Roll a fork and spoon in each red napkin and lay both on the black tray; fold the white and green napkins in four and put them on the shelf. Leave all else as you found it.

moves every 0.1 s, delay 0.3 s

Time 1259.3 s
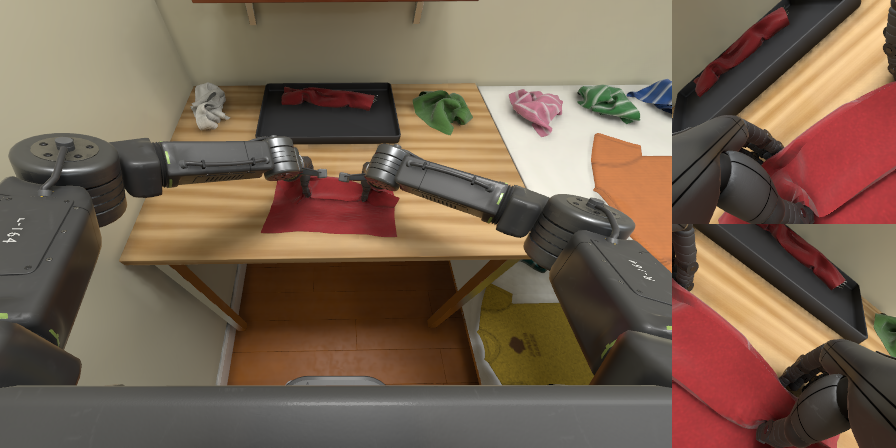C557 R519642366490599495508505600035t514525606i517569607m504575606r489578602l477579590e582584299 L483642370510599494493495400036t513477605i518432607m504424605r490422603l477421590e422566307 E500557

Rt499482503i500509501m500504501r500499500l500499501 Lt499515502i500494500m500501500r500501500l500501500
Rt498468505i500520502m500514501r500502500 Lt499529504i500484501m500492501
Rt499472503i500518501l500501500 Lt499526503i500485501m500491501l500499500
Rt499481501m500507500 Lt499519501l500501501
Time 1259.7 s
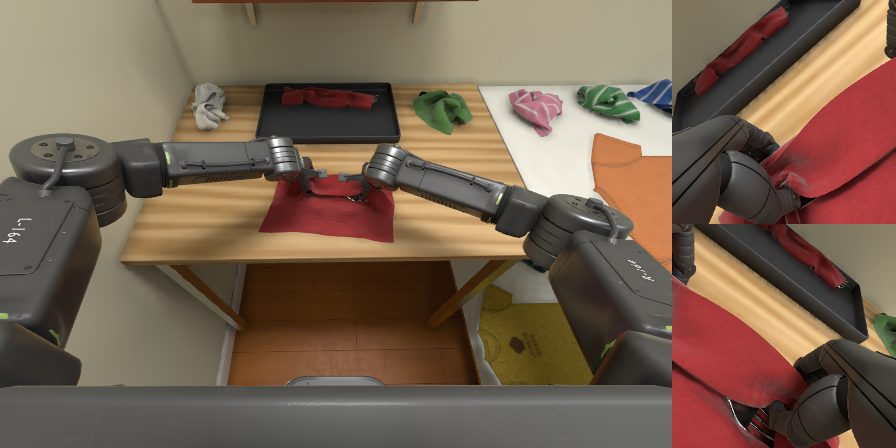C557 R519643366490599495508505600008t514536600i517554604m504560604r489573602l477574592e582584299 L483642370510599494493495400015t514467600i518443604m504435604r490427603l477424591e422566307 E500557

Rt500492500 Lt500509500i500497500m500498500l500501500
Rt500498500l500501500 Lt500503500l501500500
Rt500504500i500497500m500497500r500497500l500497500 Lt500497500i500501500m500503500r500502500l500502500
Rt500505500i500497500m500499500r500494500l500494500 Lt500496500i500503500m500504500r500503500
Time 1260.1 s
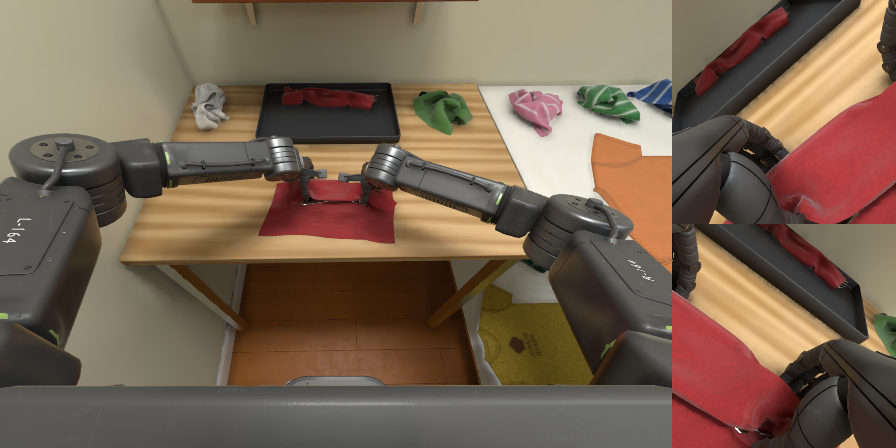C557 R519642366490599495508505600056t513505605i517573605m504574605r489575602l477575592e582584299 L483642370510599494493495400057t513495605i518426606m503426605r490426603l477425592e422566307 E500557

Rt501514500i500492500m500496500r500494500 Lt500499500i500499500m500500499r500504500l500504500
Rt501525496i500487499m500493499r500494500l500496499 Lt500492500i500504500m500502500r500505500l500504500
Rt500503500i500498500m500498500r500499500l500501499 Lt500499500i500501500m500501500r500501500l500499500
Rt499490500i500505500r500502500l500503500 Lt500494500i500502500m500502500r500502500l500502500
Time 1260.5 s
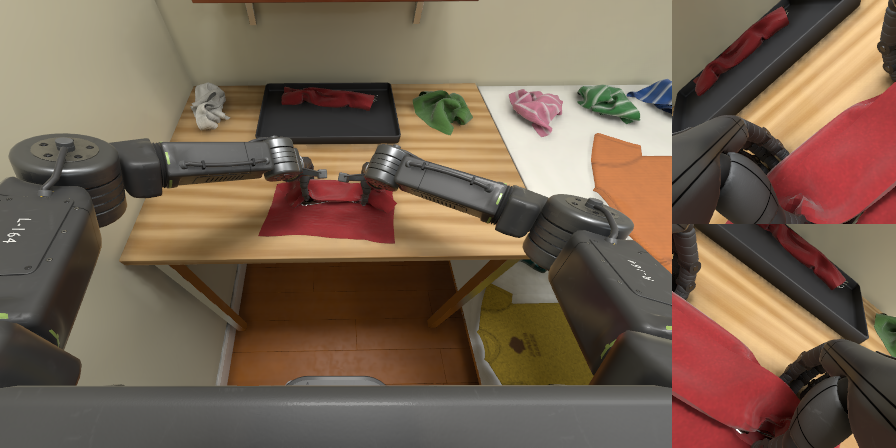C557 R519642366490599495508505600049t513509605i517570605m504572605r489570602l477569592e582584299 L483642370510599494493495400054t513494605i518428606m504429605r490429603l477428592e422566307 E500557

Rt499485501l500504500 Lt500501500r500498500l500498500
Rl500502500
Rr500501500
hold
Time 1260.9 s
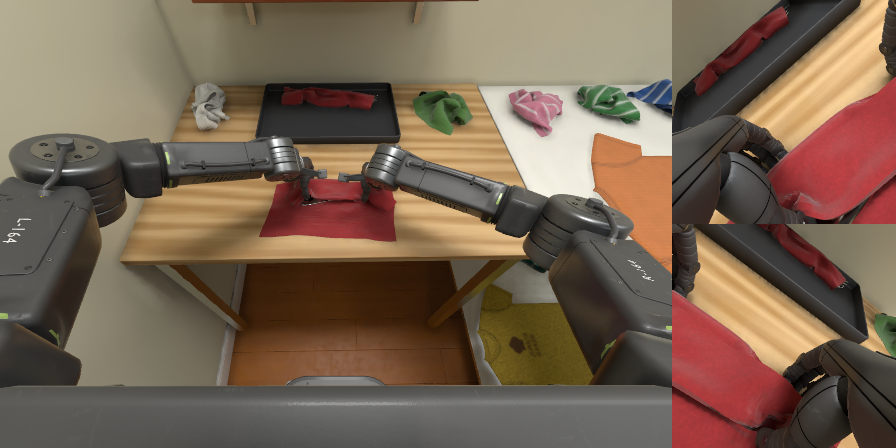C557 R519642366490599495508505600046t513511604i517569605m504570605r489570602l477572592e582584299 L483642370510599494493495400048t513490605i518429606m504430605r490431603l477430592e422566307 E500557

Rt500504500i500497500m500497500r500497500l500497500 Lt500498500i500501500m500503501r500503500l500503500
Rt500505500i500498500m500499500l500496500 Lt500497500i500504500r500504500l500504500
Rt501515499i500493500m500497500r500497500l500497500 Lm500503500
Rt500502500i500499500m500499500 Lt500499500i500500499r500503500l500503500
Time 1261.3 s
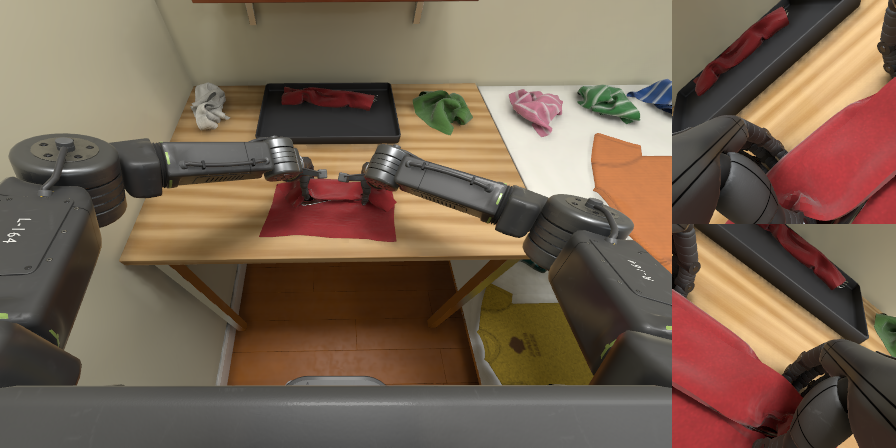C557 R519642366490599495508505600049t512508604i517570605m504570605r489570602l477571592e582584299 L483642370510599494493495400049t513491605i518429606m504430605r490430603l477428592e422566307 E500557

Rt501511498i500493499m500495499r500494500l500495500 Lt500488498i500505499m500504499r500505500l500505500
Rt500495500i500501500m500499500r500499500l500501500 Lt501477495i500511498m500507498
Rt500499500i500498500m500498500r500498500l500498500 Lt502471492i500515498m500509498r500505500l500504500
R500500499t500502500i500498500r500496500l500495500 L499500498t502476492i500514497m500510498r500506500l500505500
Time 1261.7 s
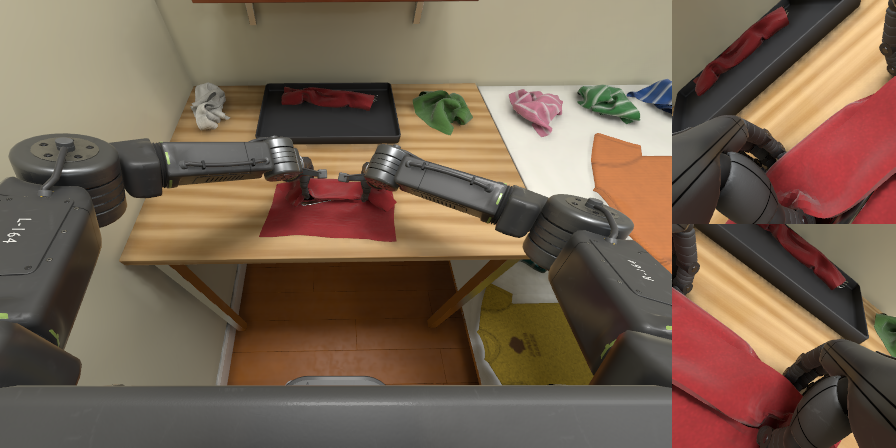C557 R519642366490599495508505600036t513517604i517565605m504567605r489566602l477567592e582584299 L483642370510599494493495400041t513487605i518432605m504434605r490434603l477433592e422566307 E500557

Rt501516497i500491499m500496499r500495500l500494500 Lt501491498i500508499m500507500r500507500l500507500
Rt502526492i500487497m500493498 Lt499504503i500502501r500507500l500507500
Rt502523492i500488497m500492498r500497500l500497500 Lt499508504i500500501m500502501r500506500l500507500
R500500499t501517494i500490498m500492499r500496500l500497500 Lt499508504i500499501m500502501r500505500
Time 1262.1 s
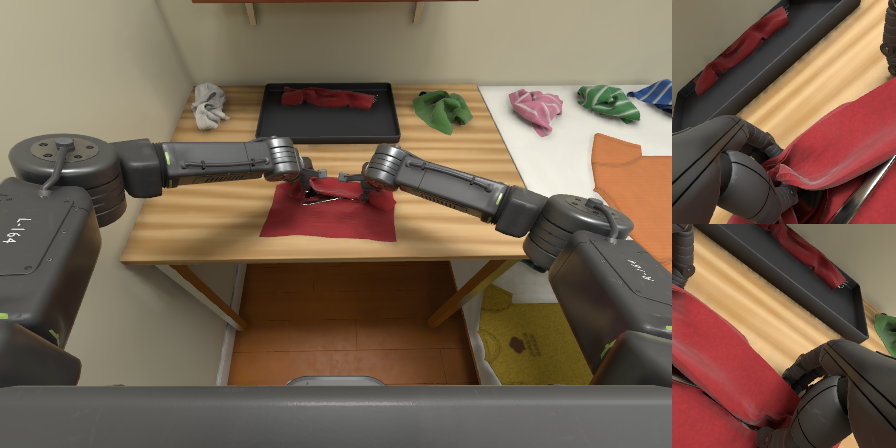C557 R519643366490599495508505600029t513521603i517561605m504564605r489561602l477562592e582585299 L483643370510599494493495400000t515459598i518448603m504445603r490442603l477440592e422566307 E500557

Rt500507498i500494499m500494499r500495500l500495500 Lt499507503i500498501m500500501r500501500l500501500
Rt500499502i500496500m500497500r500495500l500495500 Lt499510503i500495501m500497501r500496500l500496500
Rt499496503i500498500m500499501r500495500l500495500 Lt499512502i500494501m500494501r500493499l500493500
R500499499t499494504i500499501r500496500l500496500
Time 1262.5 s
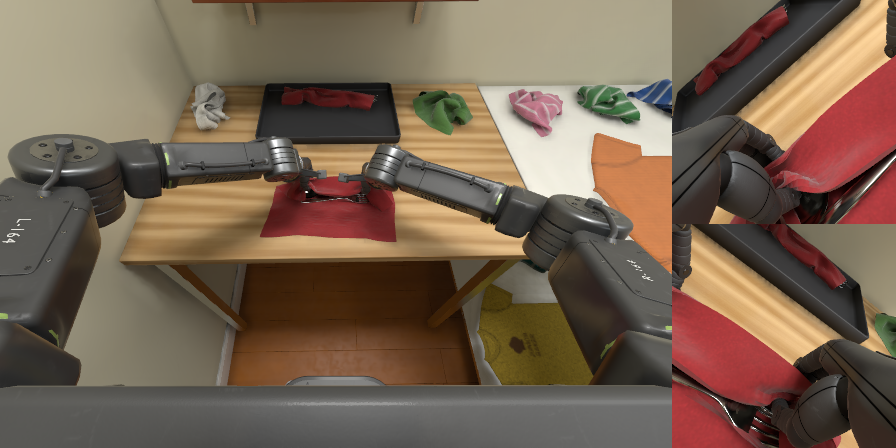C557 R519643366490599495508505600000t514541598i517552603m504556603r489557602l477559592e582585299 L483643370510599494493495400009t513468602i518447604m504447605r490448603l477446592e422566307 E500557

Rt499493503i500500501r500497500 Lr500497500
Ri500501501r500497500l500498500 Lt500504500
Rt500496502l500498500
Rt500497501 Lt500498500i500503500m500503500r500503500l500503500
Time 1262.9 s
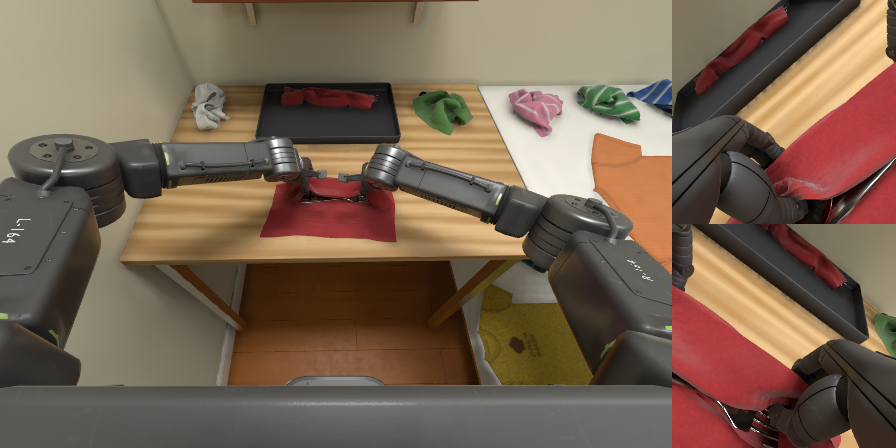C557 R519643366490599495508505600005t513535602i518551604m504555604r489552602l477553592e582585299 L483643370510599494493495400025t512479604i518442605m504441605r490441602l477440592e422566307 E500557

Rt500496501i500501500r500501500l501500500 Lt501493499m500502499r500506500l500506500
Rt500494501i500502500m500500501r500504500l500504500 Lt502482495i500508498m500505498
Rt500492502i500503501m500501501r500505500l500506500 Lt503473490i499513496m500507497r500504500l500504500
Rt500497502i500500501m500499501r500501500l500502500 Lt503476490i499513496m500507498
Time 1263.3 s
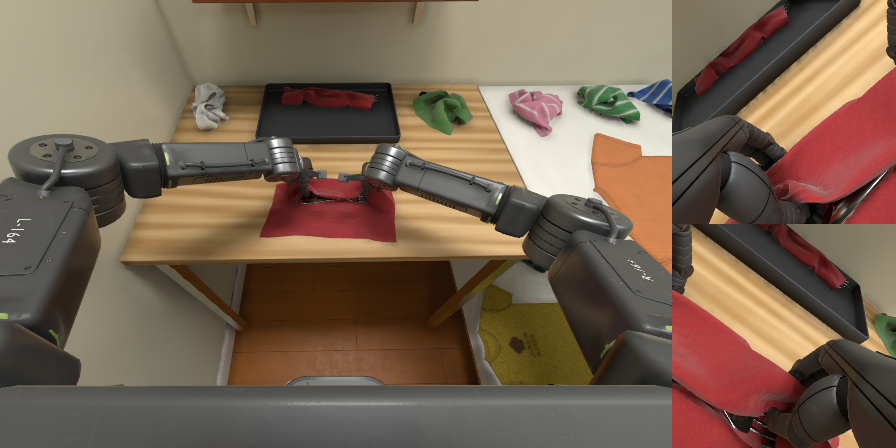C557 R519643366490599495508505600009t513532603i518552605m504555604r489550602l476551592e582584299 L483643370510599494493495400024t512479604i518443605m504442605r490442602l477441592e422566307 E500557

Rt500503500i500499500m500499500r500497500l500497500 Lm500506499r500503500l500502500
Rt501516495i500491497m500495498r500495500l500494500 Lt501489495i500510496r500503500l500503500
R500501499t502524490i499487495m500493497r500495500l500495500 Lt501489495i500512496m500504499r500504500l500503500
Rt502520491 Lt501489495m500504499r500503500l500503500
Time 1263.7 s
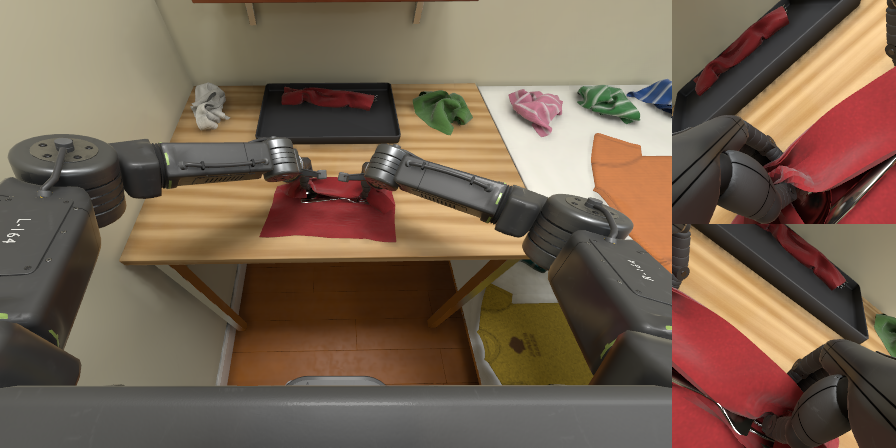C557 R519642366490599495508505600013t513528604i518553606m504554605r489553602l477555592e582584299 L483643370510599494493495400000t514459598i517449604m504450603r490448602l476446592e422566307 E500557

Rt502513493 L500499498t501488495i500513496m500504499l500503500
Rt501506497i500494498m500499500l500499500 Lt501488494i499514495m500504499r500502500
Rt501503499i501496499 Lt501487494i499515495m500504499r500502500l501503500
Lt501487493i499516494m500504499r500502500
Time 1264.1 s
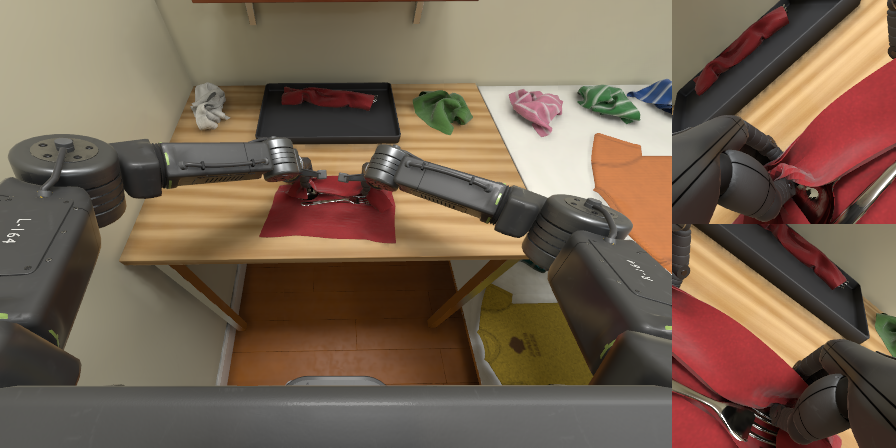C557 R519643366490599495508506600000t513539601i517549604m503550603r489548602l477550592e582585299 L483643370510599494493495400000t515458599i518449605m503452603r490452602l476450592e422566307 E500557

Rm500499500r500499500 L500500499r500502500
Rl500499500 Lt501486493i499517494m501504499r500502500l500502500e502497501
Ri499495499
Lt501485492m500504498
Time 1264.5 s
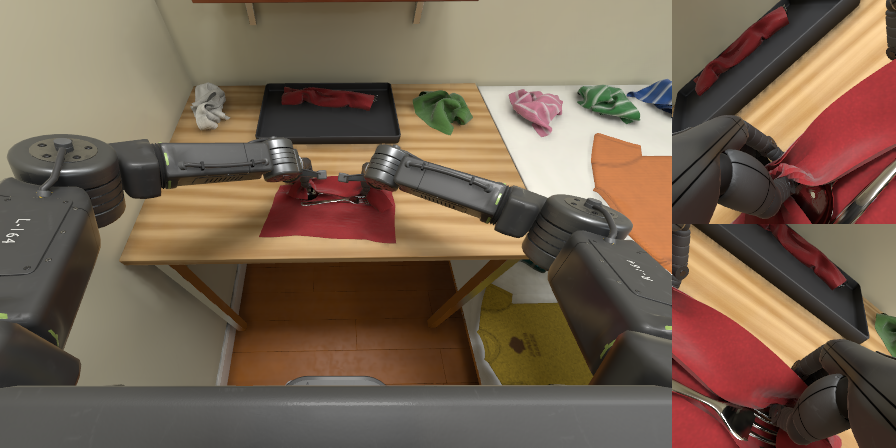C557 R519643366490599495508505600000t513538601i518549604m503550604r489548602l476549592e582585299 L483643370510599494493495400000t515458600i518448605m503454603r490454602l477453592e422566307 E500557

Li500518493m500505498r500502500l500501500
Rt501505498m500498500r500499500
hold
Lt500484491l500501500
